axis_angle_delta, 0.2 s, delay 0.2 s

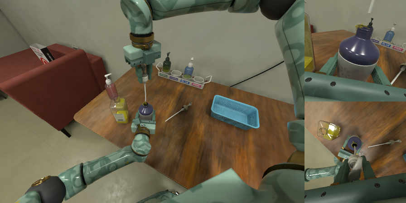R 507 -120 302, 0 0 -100, 26 -97 0, 29. L 516 -120 71, 90 -42 -13, -42 -91 -2, 72. Base. Head -20 48. Camera 167 -27 556, 63 -23 -74, -34 -94 0

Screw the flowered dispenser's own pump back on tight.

right position: 0.0 0.1 -0.6; gripper: 2.4
left position: 0.0 0.0 0.0; rotation: 0.95 -0.26 -0.15 0.1; gripper: 6.6
base: 0.0 0.0 0.0
head: 0.2 0.0
